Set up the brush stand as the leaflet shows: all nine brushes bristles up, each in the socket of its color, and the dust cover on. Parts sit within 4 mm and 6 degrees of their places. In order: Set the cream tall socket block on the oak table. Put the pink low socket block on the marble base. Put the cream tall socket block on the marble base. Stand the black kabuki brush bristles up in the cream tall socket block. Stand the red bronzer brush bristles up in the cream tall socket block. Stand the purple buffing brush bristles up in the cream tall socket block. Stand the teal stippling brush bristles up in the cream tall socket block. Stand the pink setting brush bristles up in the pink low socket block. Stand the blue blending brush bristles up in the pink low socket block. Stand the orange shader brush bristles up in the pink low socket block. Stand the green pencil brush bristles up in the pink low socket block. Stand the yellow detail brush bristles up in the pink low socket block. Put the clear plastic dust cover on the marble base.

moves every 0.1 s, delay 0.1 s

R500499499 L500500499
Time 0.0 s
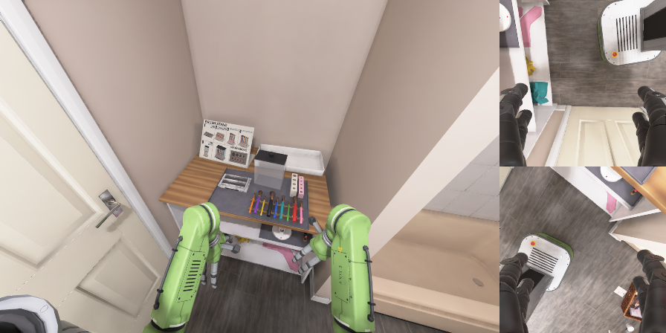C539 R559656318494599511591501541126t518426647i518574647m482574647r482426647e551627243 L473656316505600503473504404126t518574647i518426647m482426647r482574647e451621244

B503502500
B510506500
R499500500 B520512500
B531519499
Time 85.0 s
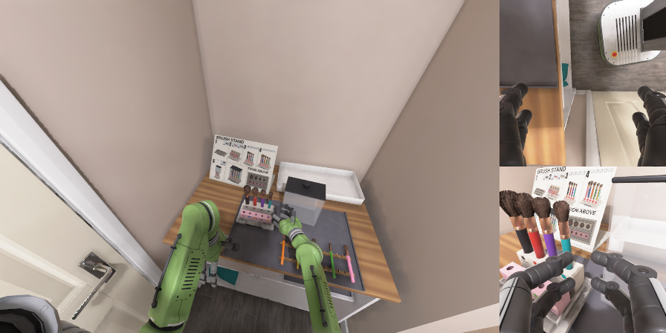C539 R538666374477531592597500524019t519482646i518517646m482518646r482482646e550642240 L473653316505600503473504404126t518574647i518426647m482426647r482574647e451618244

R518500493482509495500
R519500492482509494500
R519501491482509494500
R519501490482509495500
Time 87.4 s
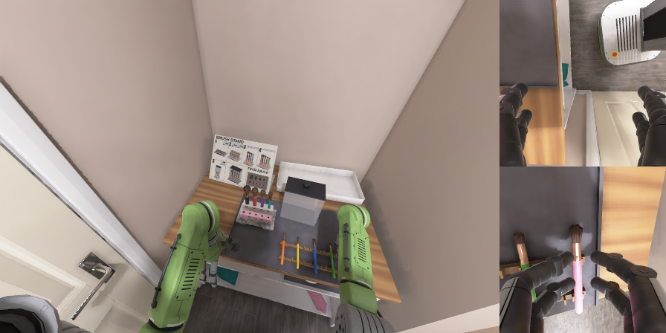C539 R606681330530595493592469477019t519482646i518517646m482518646r482482646e559624263 L473653316505600503473504404126t518574647i518426647m482426647r482574647e451618244

hold
hold
R499505499e500495500
R499509499
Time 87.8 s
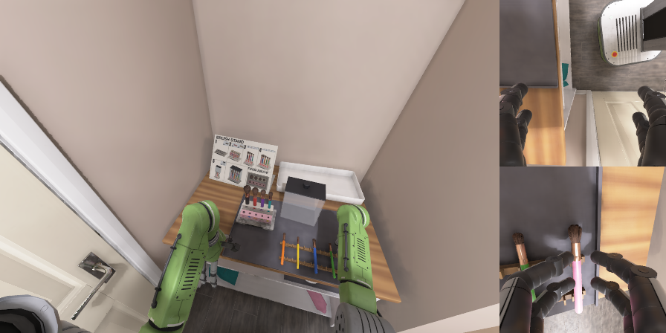C539 R606681330530595493592469477019t519482646i518517646m482518646r482482646e559623263 L473653316505600503473504404126t518574647i518426647m482426647r482574647e451618244

R499511499
R499510499
R499508500
R500507500
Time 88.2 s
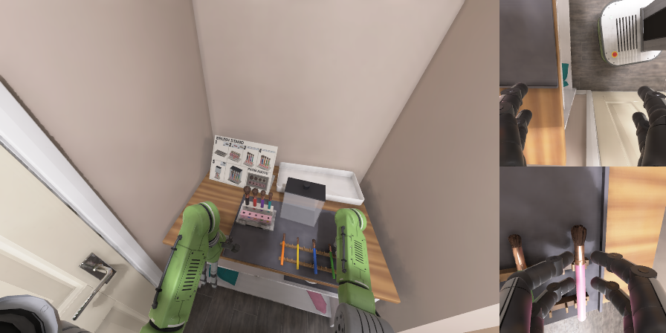C539 R606687330530595493592469477019t519482646i518517646m482518646r482482646e559625263 L473654316505600503473504404126t518574647i518426647m482426647r482574647e451619244

R500504499
hold
hold
Rt500502500i500498500m500498500r500502500
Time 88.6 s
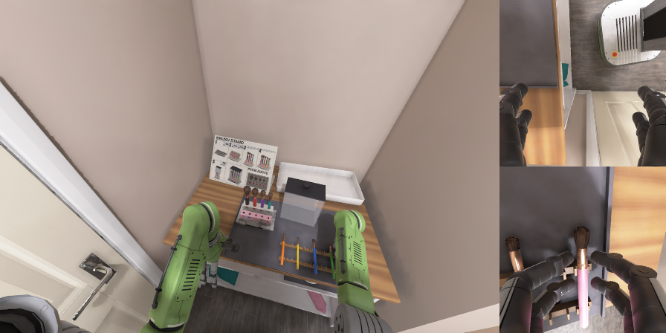C539 R606688330530595493592469477019t519483646i518517646m482517646r482483646e559625263 L473654316505600503473504404126t518574647i518426647m482426647r482574647e451619244

Rt500504500i500495500m500495500r500504500
Rt500504500r500504500
Rt500504500i500495500m500495500r500505500
Rt500504500i500495500m500495500r500505500
Rt500499500i500499500m500498500r500502500
Rt500504498i500493497m500493497r500507497
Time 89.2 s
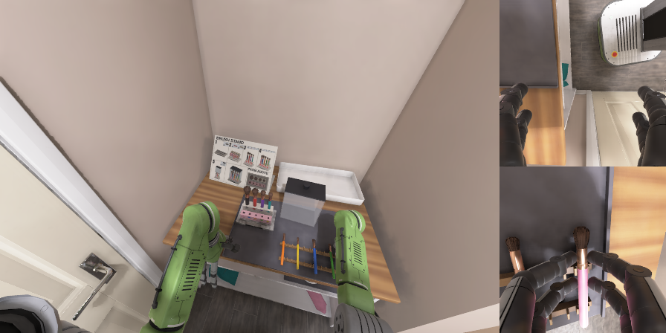C539 R606688330530595493592469477010t519487647i518513647m482513647r482487647e559625263 L473655316505600503473504404126t518574647i518426647m482426647r482574647e451619244

Rt500509495i500486493m500486493r500514493
Rt500514493i500481490m500481490r500520490
R500494499t500513494i500482491m500482491r500519491
R498487500t500512495i500483492
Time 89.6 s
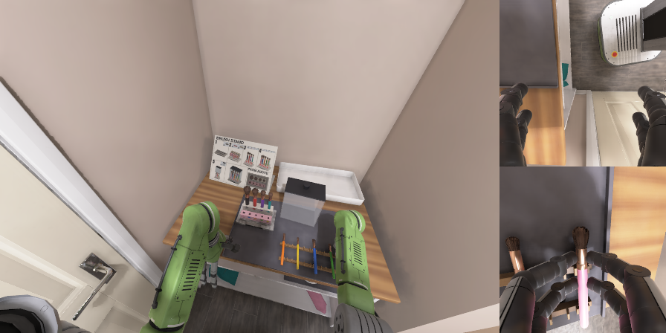C539 R606688330530595493592469477007t519488645i518511645m482511646r482488646e559625263 L473655316505600503473504404126t518574647i518426647m482426647r482574647e451619244

R492481503502499501500
R484478508503497501500
R472476514506495502500
R462475520508494503500
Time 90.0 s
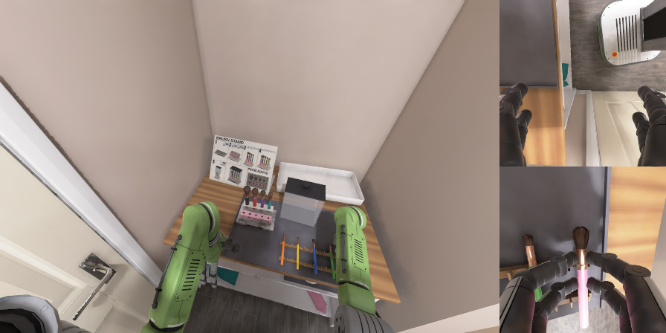C539 R602681333530595497593470479007t519488646i518511645m482511646r482488646e557622261 L473654316505600503473504404126t518574647i518426647m482426647r482574647e451619244

R455478522510493504500
R453480523511492505500
R453482522512492506500
R454482522513491507500
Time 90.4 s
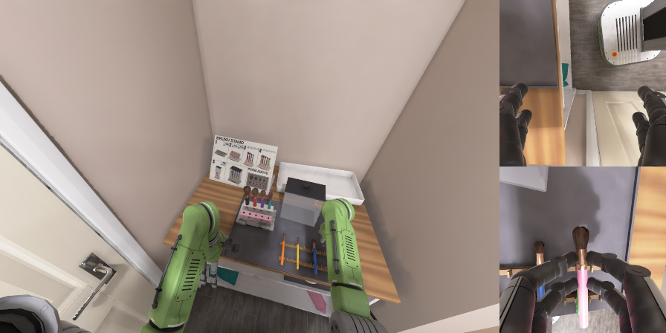C539 R584672343524596514596478485007t519488646i518511645m482511646r482488646e553621259 L473655316505600503473504404126t518574647i518426647m482426647r482574647e451619244

R454483522514491507500
R453484522515491508500
R454486520516490508500
R457487518516490508500
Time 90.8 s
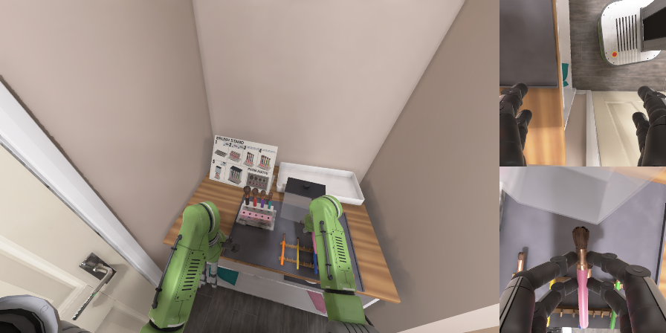C539 R564665353512593535599490494007t519488646i518511645m482511646r482488646e551622255 L473655316505600503473504404126t518574647i518426647m482426647r482574647e451619244

R459488516516490508500
R461488515516490508500
R463490514516490508500
R464491513517490508500
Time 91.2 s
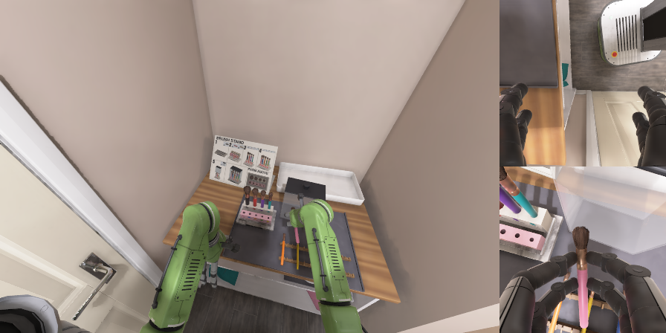C539 R547660361496583555600500507007t519488646i518511645m482511646r482488646e550625250 L473655316505600503473504404126t518574647i518426647m482426647r482574647e451619244

R466491512517490508500
R468492511517491508500
R469493511517491507500
R469494510517490507500
